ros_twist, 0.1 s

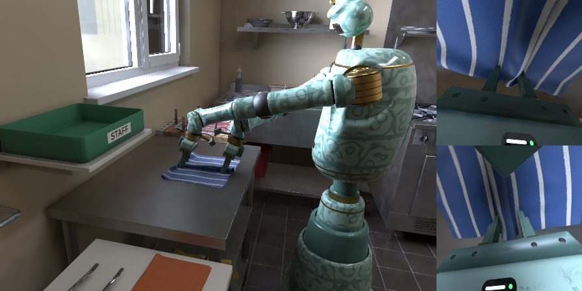R 494 128 887, 30 0 -96, 0 -100 0, 37. L 674 127 886, 30 0 -95, 0 100 0, 37. Base. Camera 248 1286 1413, 22 -91 -34, -97 -24 3

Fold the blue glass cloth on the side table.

right_twist: {linear: {x: 0.004, y: 0.002, z: 0.000}, angular: {x: 0.04, y: 0.03, z: 0.01}}
right_gripper: {position: 0.029}
left_twist: {linear: {x: 0.000, y: 0.000, z: 0.000}, angular: {x: 0.00, y: 0.00, z: 0.00}}
left_gripper: {position: 0.029}
cmd_vel: {linear: {x: 0.000, y: 0.000}, angular: {z: 0.00}}
